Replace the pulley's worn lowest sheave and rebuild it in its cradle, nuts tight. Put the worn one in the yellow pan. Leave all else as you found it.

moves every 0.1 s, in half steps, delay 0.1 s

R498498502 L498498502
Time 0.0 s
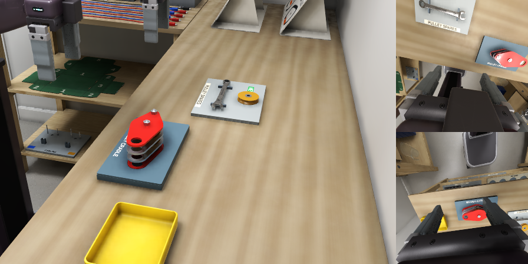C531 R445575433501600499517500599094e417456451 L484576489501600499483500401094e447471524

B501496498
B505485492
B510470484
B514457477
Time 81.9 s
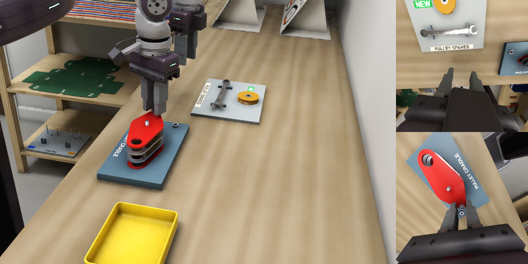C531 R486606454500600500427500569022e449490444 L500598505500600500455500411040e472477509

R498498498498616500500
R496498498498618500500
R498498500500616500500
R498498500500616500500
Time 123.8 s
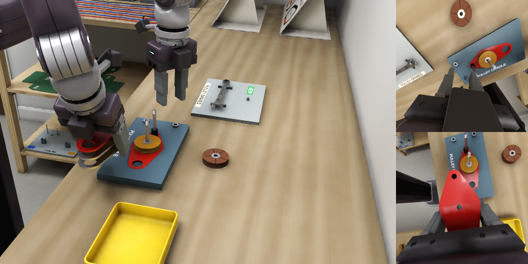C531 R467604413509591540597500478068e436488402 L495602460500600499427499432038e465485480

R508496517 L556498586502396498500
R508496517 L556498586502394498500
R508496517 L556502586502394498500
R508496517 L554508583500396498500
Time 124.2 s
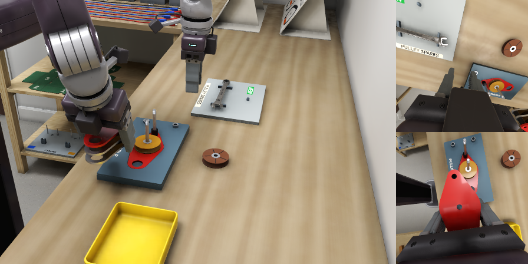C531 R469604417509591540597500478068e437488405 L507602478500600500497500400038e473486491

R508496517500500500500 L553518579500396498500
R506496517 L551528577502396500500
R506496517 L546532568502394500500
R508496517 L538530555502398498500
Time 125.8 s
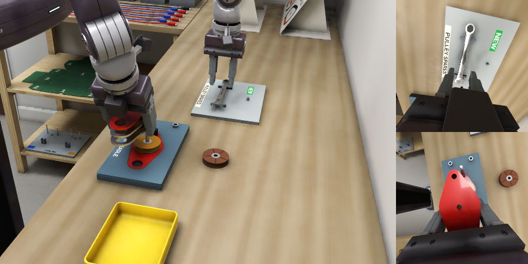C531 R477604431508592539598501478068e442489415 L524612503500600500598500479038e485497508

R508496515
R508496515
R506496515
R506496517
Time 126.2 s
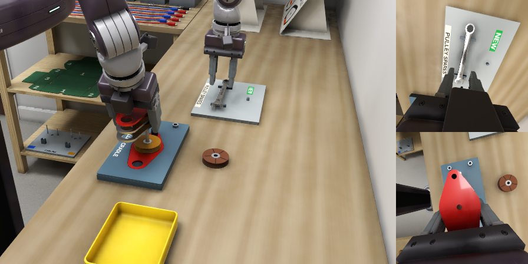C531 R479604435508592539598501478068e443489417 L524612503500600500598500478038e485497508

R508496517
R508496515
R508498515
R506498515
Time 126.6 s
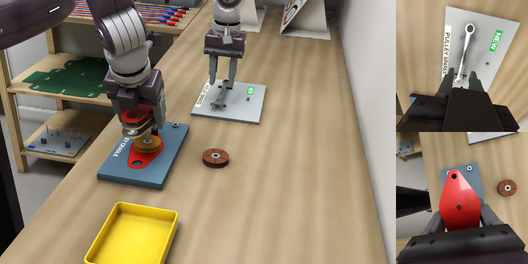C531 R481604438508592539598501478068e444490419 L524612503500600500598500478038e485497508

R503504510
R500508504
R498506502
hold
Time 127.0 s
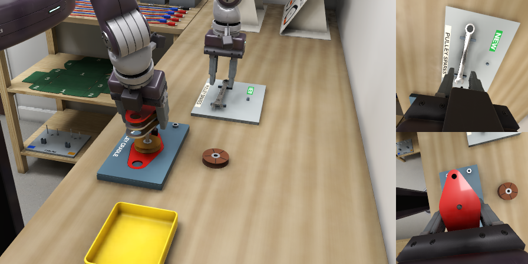C531 R482606440508592539598501478068e445491421 L524612503500600500598500478038e485497508

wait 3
R498496498
L496498498
R496496498
R496496498 L496498498
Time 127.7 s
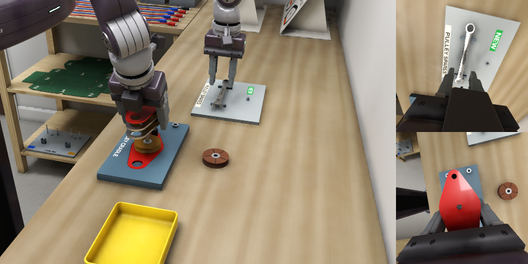C531 R483606440508592539598501478068e446491421 L524612502500600500598500478038e485497508

hold
hold
R498500500500498500500
R500502502
R498504502
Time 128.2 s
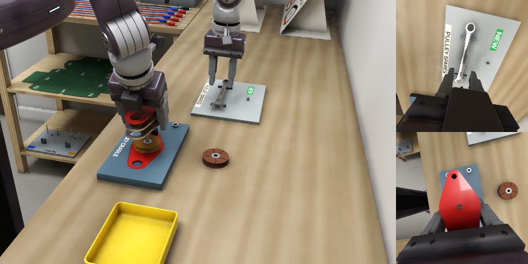C531 R482606440508592539598501478068e446492420 L524612502500600500598500478038e485497507

R498504500
R496504500
R496508498
hold
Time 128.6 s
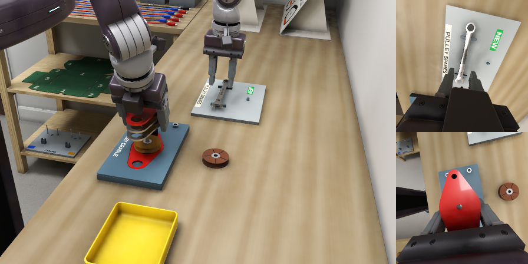C531 R483607440508591540598501479068e446493420 L524612502500600500598500478038e485497508

hold
hold
R498502498
R499496496
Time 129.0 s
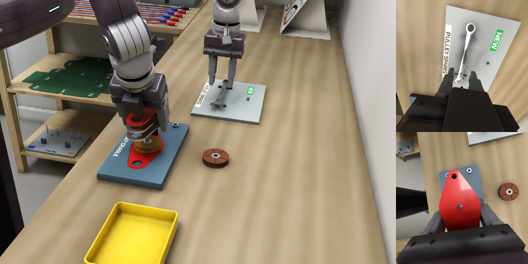C531 R483607440508591540598501479068e446493420 L524612502500600500598500478038e485497507

R500496496
R500498500
R498498504
R495498505
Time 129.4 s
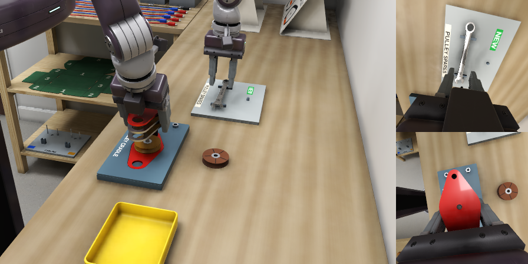C531 R483607440508592539598501479068e446493420 L524612502500600500598500478038e485497507

hold
R494500503
R494500501
R492500501
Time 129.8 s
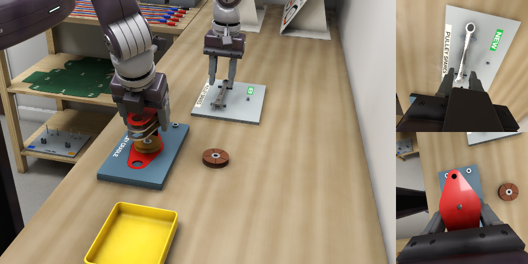C531 R483607441508592539598501479068e446492421 L524612502500600500598500478038e485497507

R492500499
R492500497
R495500495
R497500494
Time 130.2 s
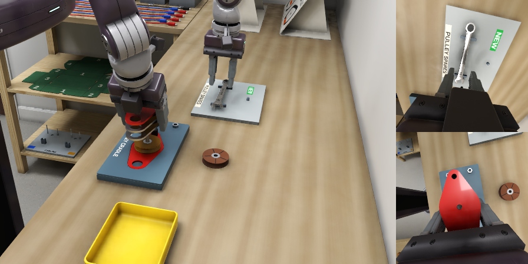C531 R482607441508591540598501479068e446492421 L524612502500600500598500478038e485497508

R499500494
R502500496
hold
R504500499
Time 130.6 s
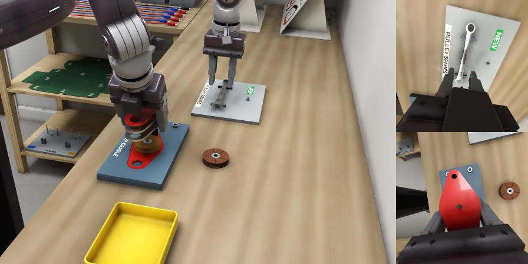C531 R482607440508591540598501479068e446492420 L524612502500600500598500478038e485497508

R500498500
R498498502
R496500503
R498500502
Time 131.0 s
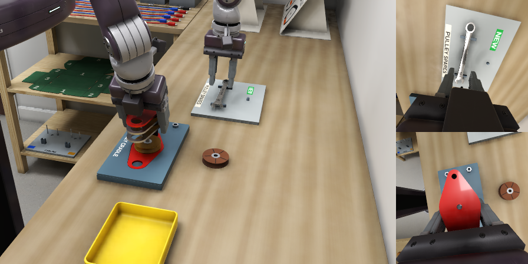C531 R483608440508592539598501479068e446493420 L524612502500600500598500478038e485497507

R498500500
hold
hold
hold
R498500498500502500500
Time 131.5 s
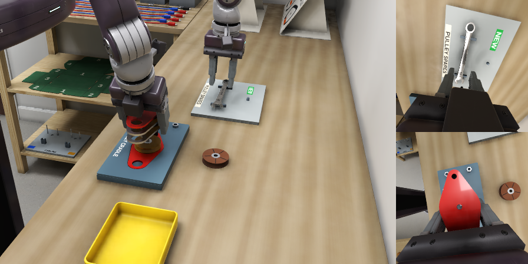C531 R483608440508592539598501479068e447494421 L524612502500600500598500478038e485497508

R499502496500504500500
R496502500500498500500
R496500503500494500500
R498500502500500500500
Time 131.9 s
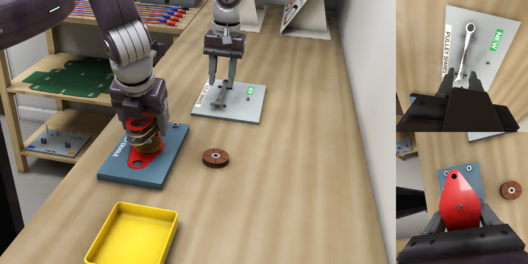C531 R483609440507592539598501479068e447494420 L524612502500600500598500478038e485497508

R502498498500506498500
R499496496500502498500
R494496497500494500500
R496498501500498500500
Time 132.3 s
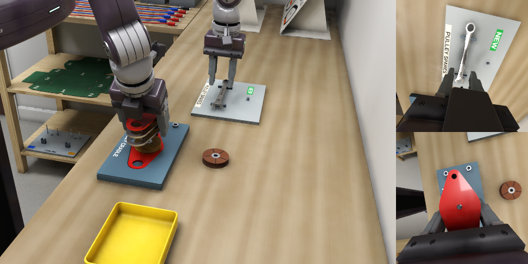C531 R483610440508592539598501479068e447495420 L524612502500600500598500478038e485497508

R502500502500506500500
R500500498500502500500
R497500496500494500500
R496500500500500498500
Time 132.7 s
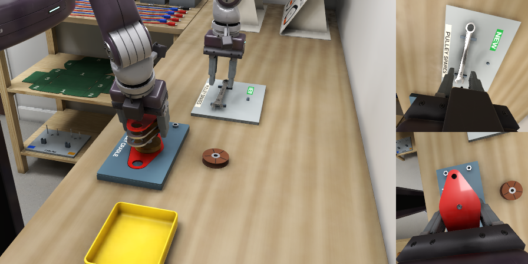C531 R483610440507592539598501479068e447495421 L524612502500600500598500478038e485497508

R498498504500506500500
R498500500500500500500
R500500496500494500500
R498502498
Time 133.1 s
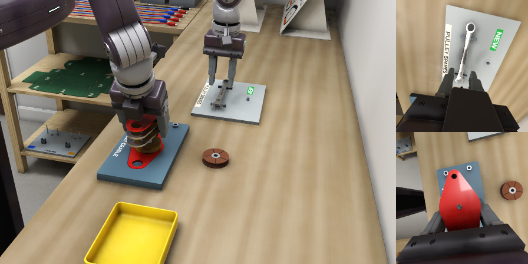C531 R483610440507592539598501479068e447495421 L524612502500600500598500478038e485497507

R498504500500502500500
hold
hold
hold
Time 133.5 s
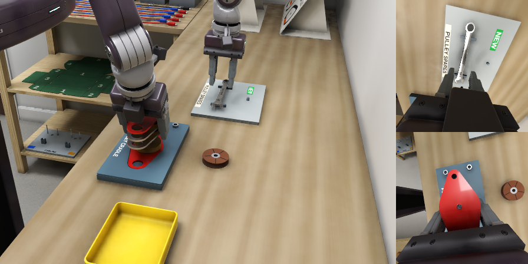C531 R483611440507592539598501479068e448496420 L524612502500600500598500478038e485497508

R498500498500504498500
R498506498
R498508500500500500500
R496510501500496500500
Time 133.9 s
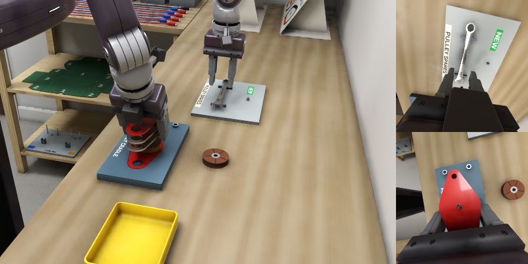C531 R483612440508591540598501478068e448497420 L524612502500600500598500478038e485497508

R498506500500500500500
R500502498500504500500
R498500498500500500500
R496500498500498500500
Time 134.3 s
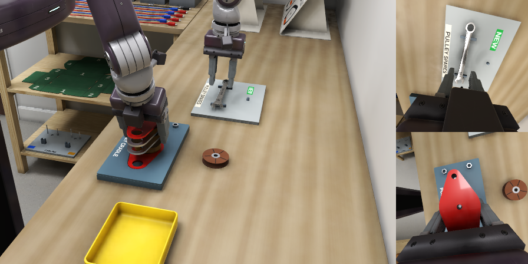C531 R483614440508592539598501478068e448498420 L524612502500600500598500478038e485497507

R498500500500500500500
R500502502500504500500
R498504500500502500500
R498504498498496500500
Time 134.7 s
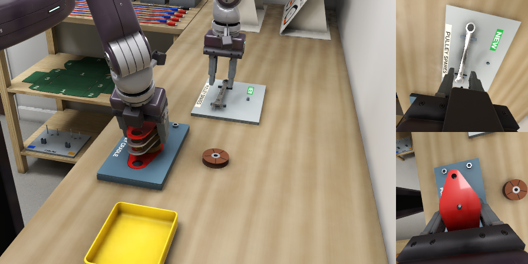C531 R483614440508591540598501478068e448498420 L524612502500600500598500478038e485497507

R498506500498500500500
R498508502500506500500
R498510502500504500500
R498512500498500500500
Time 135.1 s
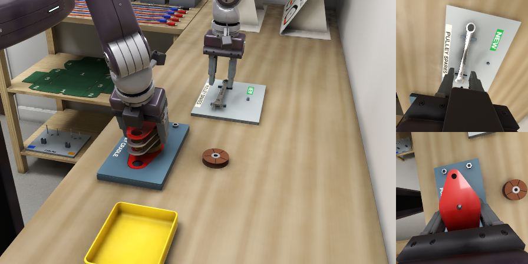C531 R483614440508591540598501478068e448499420 L524612502500600500598500478038e485497507

hold
hold
hold
R500504500498502502500
R502496498498504502500
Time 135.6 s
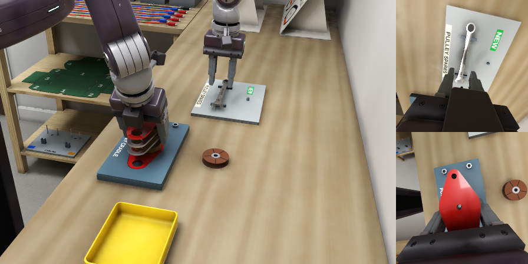C531 R483614440508591540598501478068e449499420 L524612502500600500598500478038e485498507

R498496498498500500500
R494498497498494498500
R496498500500500498500
R500498502500506500500
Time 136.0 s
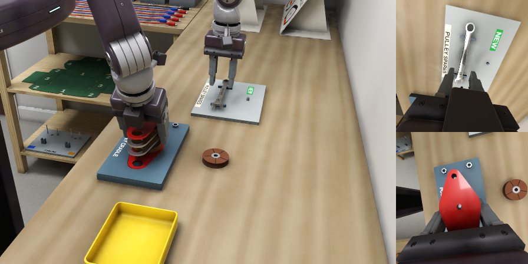C531 R483614440507592539598501480068e448498420 L524612502500600500598500478038e485497508

R500496500500502500500
R499496496500494500500
R496498498500498500500
R496498501500506500500
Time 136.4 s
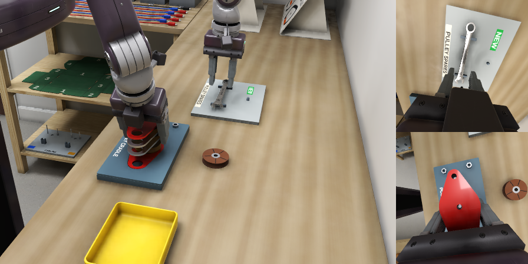C531 R483614440507592539598501480068e449498420 L524612502500600500598500478038e485497508

R498498500500502500500
R500496496500494500500
R498496498502498498500
R494498499500506498500
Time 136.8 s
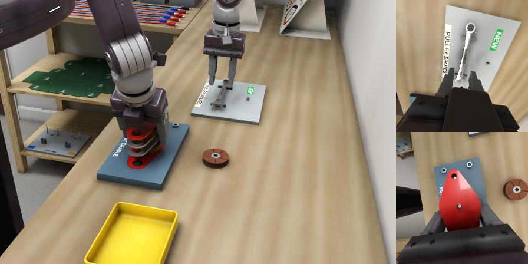C531 R483614440507592539598501480068e449499420 L524612502500600500598500478038e485497508

R498498502500502500500
R502496502500494500500
R500498498500498500500
R497500496500506500500
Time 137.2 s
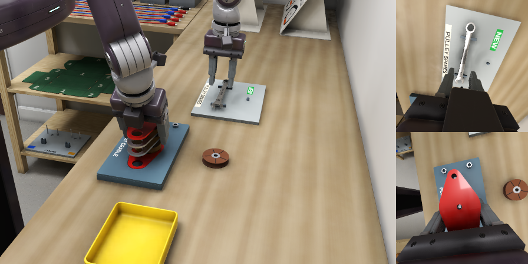C531 R483614440507592539598501480068e449499420 L524612502500600500598500478038e485497508

R496500500500502500500
R498500504500494498500
R500500500500500498500
R501500494502508500500
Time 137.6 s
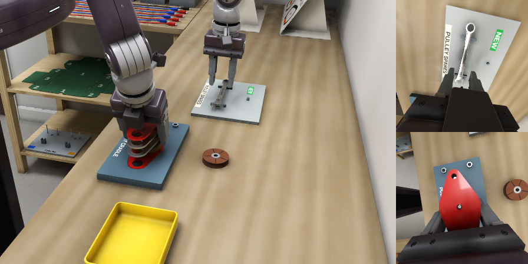C531 R483615440507592539598501480068e449499420 L524612502500600500598500478038e485497508

R499498496500504500500
R498500500500498500500
hold
hold
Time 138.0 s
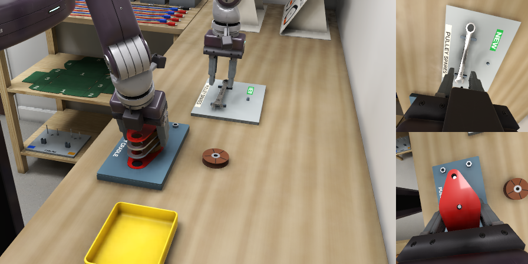C531 R483616440508592539598501478068e449500420 L524612502500600500598500478038e485497508

hold
R498502498500502500500
R499508496
R498510500500498500500
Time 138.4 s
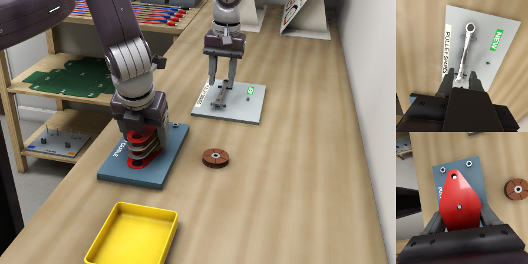C531 R483616440508592539598501478068e449500420 L524612502500600500598500478038e485497508

R496506501500496498500
R498502500500500498500
R502500498500504500500
R498500498500500500500
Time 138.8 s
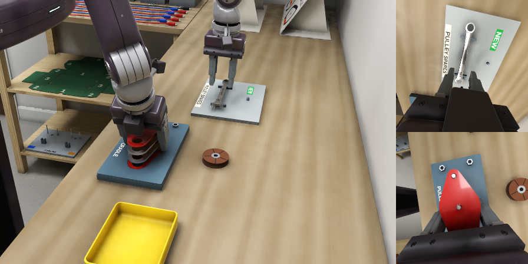C531 R483618440508592539598501479068e449502420 L524612502500600500598500478038e485497508

R496500498500496500500
R498500500500500500500
R502500502500506500500
R500502500500504500500
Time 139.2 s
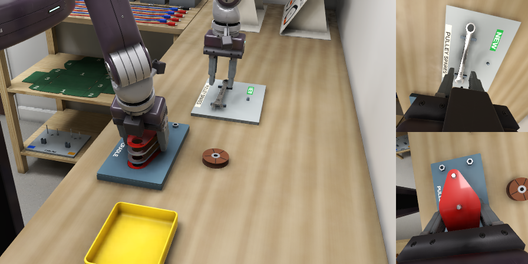C531 R483619440508592539598501479068e450502420 L524612502500600500598500478038e485497508

R498504500500498500500
hold
hold
R498504498
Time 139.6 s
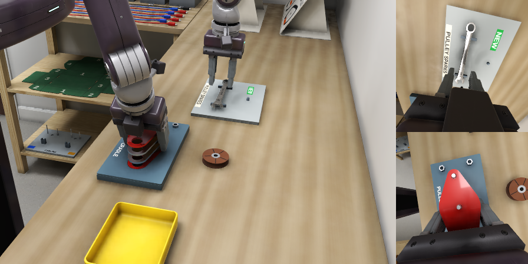C531 R483619440508591540598501479068e450503420 L524612502500600500598500478038e485497507

hold
R498506500498500502514
hold
R498504500
hold
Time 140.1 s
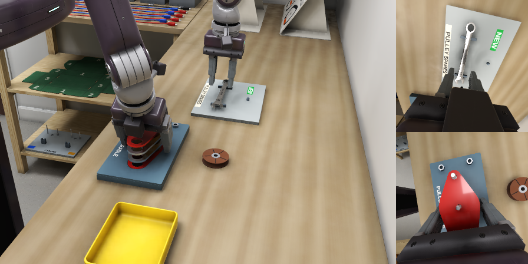C531 R483620440507592539598501479082e450503420 L524612502500600500598500478038e485497507

hold
hold
R498496500
R498488500
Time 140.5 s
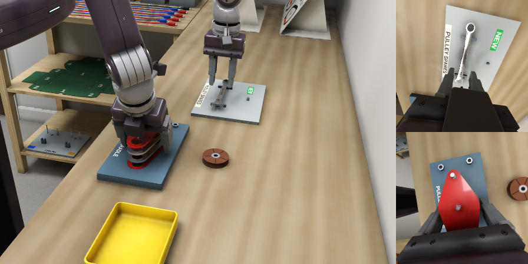C531 R483619440507592539598501479082e450503420 L524612502500600500598500478038e485497508

R498476500
R498458500
R498446500
R496442500
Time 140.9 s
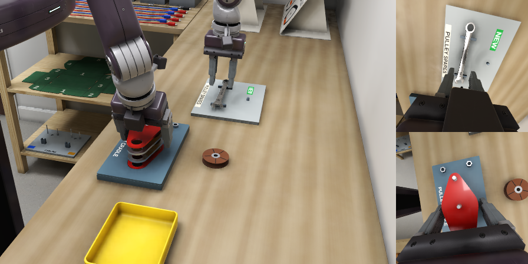C531 R483615440507592539598501479082e449499420 L524612502500600500598500478038e485497508

R496444500
R498456500
R500470500
R498486500
